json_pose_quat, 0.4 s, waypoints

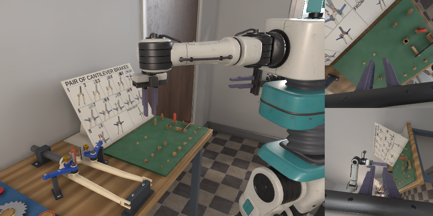R 390 51 197, 11 99 0, 0 0 -100, 22. L 338 480 123, 0 1 -100, 12 -99 -1, 24. Base. Camera -550 754 513, 87 -32 -37, -34 -94 1
{"right": {"position": [0.390, 0.051, 0.197], "rotation": [0.706, -0.706, 0.039, -0.042], "gripper": 0.022}, "left": {"position": [0.338, 0.480, 0.123], "rotation": [0.004, -0.998, -0.061, 0.001], "gripper": 0.024}, "base": [0.000, 0.000, 0.000]}

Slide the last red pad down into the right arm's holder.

{"right": {"position": [0.390, 0.051, 0.198], "rotation": [0.705, -0.707, 0.039, -0.044]}, "left": {"position": [0.395, 0.383, 0.106], "rotation": [-0.001, -0.967, 0.255, 0.000]}}
